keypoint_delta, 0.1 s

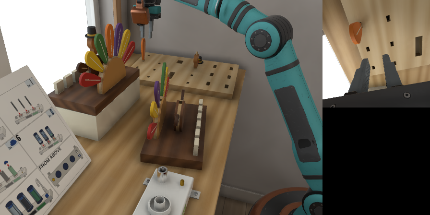R -54 387 1258, -1 100 -9, 96 -1 -29, 24. Base. Camera 554, 1 51 86, 100 -3 0

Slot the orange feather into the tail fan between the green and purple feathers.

R483505534503501522503502521 B500500500
